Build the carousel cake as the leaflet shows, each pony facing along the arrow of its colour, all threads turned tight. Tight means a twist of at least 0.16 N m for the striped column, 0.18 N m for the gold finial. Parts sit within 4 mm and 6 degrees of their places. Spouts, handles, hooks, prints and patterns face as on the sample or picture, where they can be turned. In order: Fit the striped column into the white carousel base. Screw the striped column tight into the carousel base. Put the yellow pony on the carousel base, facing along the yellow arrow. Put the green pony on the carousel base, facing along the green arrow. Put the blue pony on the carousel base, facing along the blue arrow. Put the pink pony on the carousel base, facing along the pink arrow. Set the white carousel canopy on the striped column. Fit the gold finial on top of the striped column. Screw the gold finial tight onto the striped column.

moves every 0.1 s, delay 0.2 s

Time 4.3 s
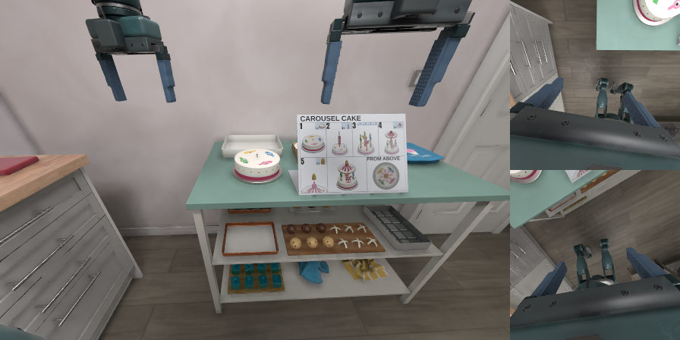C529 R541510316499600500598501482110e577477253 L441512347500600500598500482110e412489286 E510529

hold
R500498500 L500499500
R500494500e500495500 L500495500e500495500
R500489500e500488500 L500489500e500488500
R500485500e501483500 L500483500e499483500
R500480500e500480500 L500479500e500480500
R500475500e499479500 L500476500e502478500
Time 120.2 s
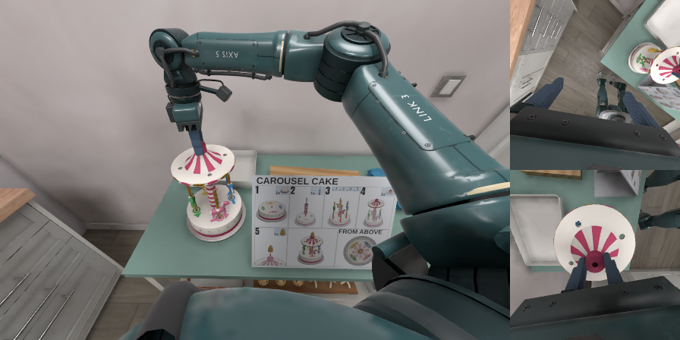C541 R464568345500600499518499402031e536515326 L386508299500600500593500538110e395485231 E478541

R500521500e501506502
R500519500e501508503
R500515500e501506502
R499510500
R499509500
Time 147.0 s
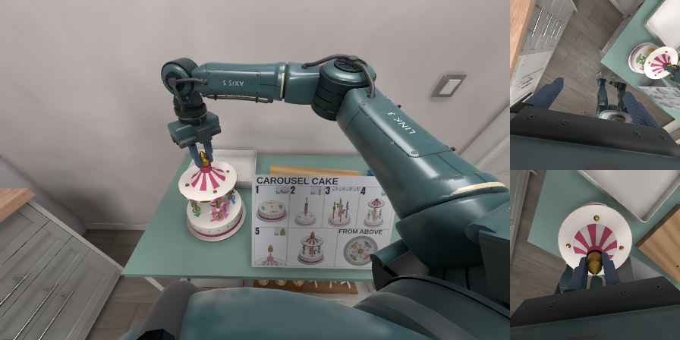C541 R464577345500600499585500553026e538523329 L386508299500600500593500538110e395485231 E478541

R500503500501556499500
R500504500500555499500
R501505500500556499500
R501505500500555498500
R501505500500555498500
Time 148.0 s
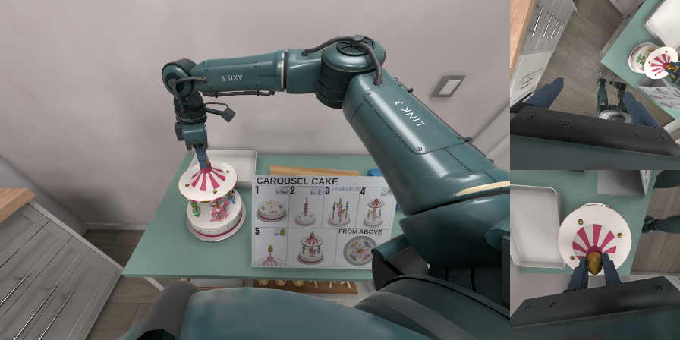C541 R464578346499600500504500400026e537515327 L386508299500600501593500538110e395485232 E478541

R501505499500555499500
R501505499499555499500
R501505499500555499500
R501505499500555499500e495490495
R501505499499555499500e494489494
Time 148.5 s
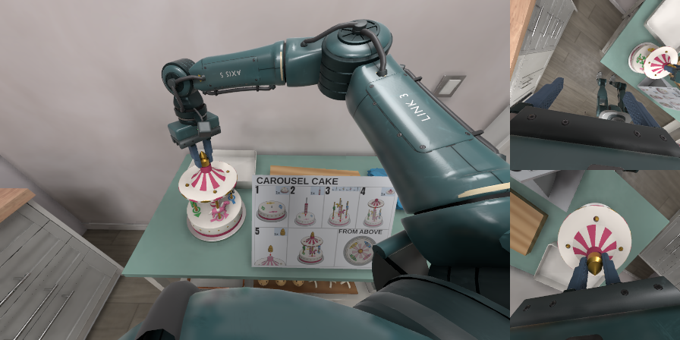C541 R464578346499600500416499446026e536511325 L386508299500600500593500538110e395485232 E478541

R501505499499556499500e494491495
R501505499500556499500
R501505499500556499500
R500505499499555499500
R500505499499555499500
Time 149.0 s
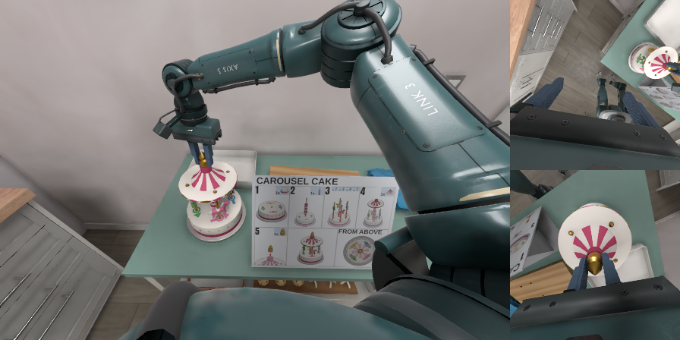C541 R464578346499600500411499546026e534506322 L386508299500600500593500538110e395485231 E478541

R500505499500555499500
R500505499500555499500
R500505499499552499500
R500505500499532499500
R500505500499511499500
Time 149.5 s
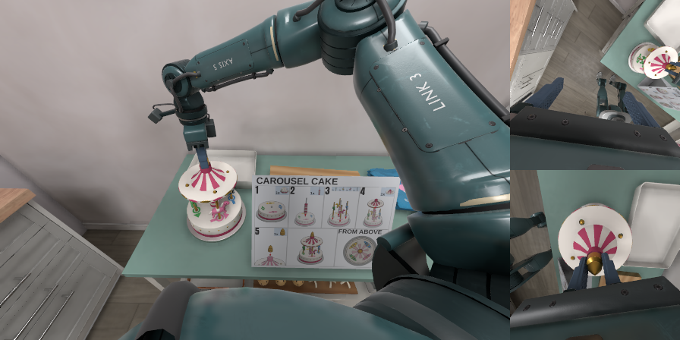C541 R464578346499600500494500600026e531500318 L386508299500600500593500538110e395485232 E478541

hold
hold
R500505500499499499510
hold
hold
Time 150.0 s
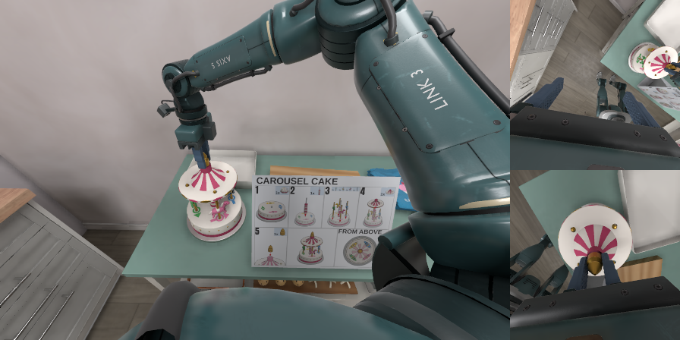C541 R464578346499600500513500599027e530500318 L386508299500600501593500538110e395485232 E478541

hold
R500501501500487500500
R500499501500465500500
R500498500499450500500
R500498500499445500500
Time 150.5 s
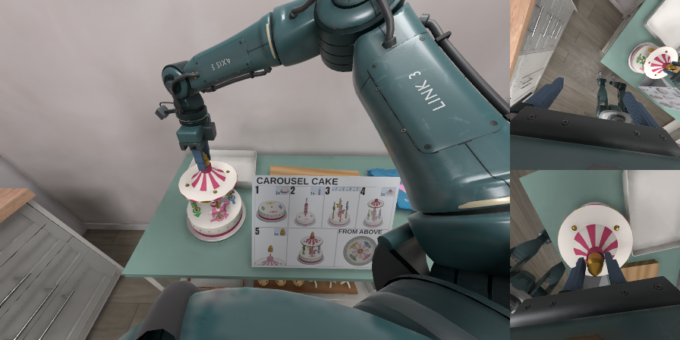C541 R464579345500600499489501599036e531502319 L386508299500600500593500538110e395485231 E478541

R500499499500444501500e505508506
R500500500500444501500
R500500500499445500500
R500500500499444500500
R500500500500444501500
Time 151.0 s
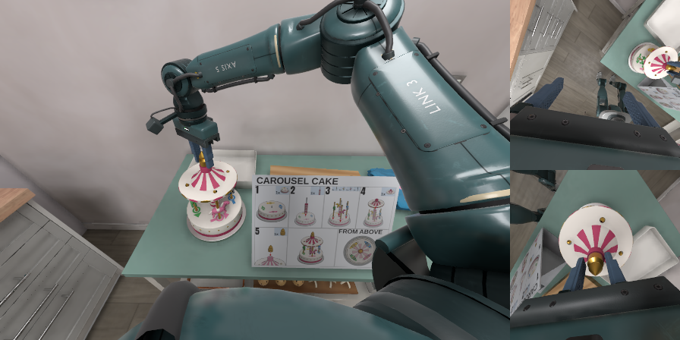C541 R464578345500600499409501541036e534507323 L386508299500600500593500538110e395485231 E478541

R500500500500445501500
R500500500500445500500e501507504
R500501500499444500500
R499500500499444500500
R500501500500445501500
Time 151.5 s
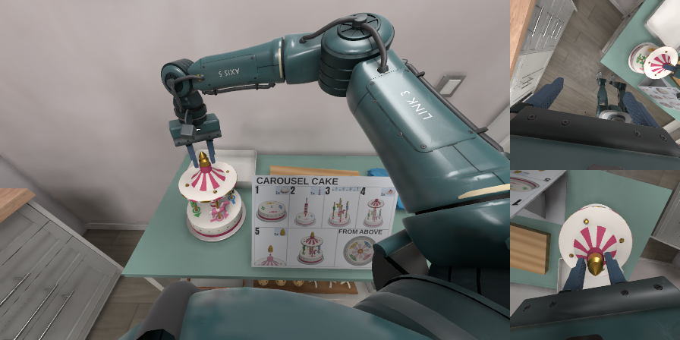C541 R464578345500600499419500441036e536512325 L386508299500600500593500538110e395485231 E478541

R500500500500445501500
R500500500499444500500e501506502
R500500500499445500500
R500500500500444500500
R500500500500444500500
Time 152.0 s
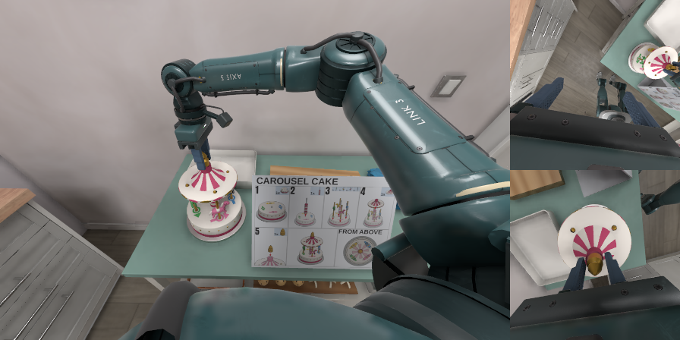C541 R464578345500600499510499401036e537517327 L386508298500600500593500538110e395485231 E478541

R500500500499444501500
R500501500499445500500
R500500500500445500500e500504501
R499500500499444500500
R500500500499444500500
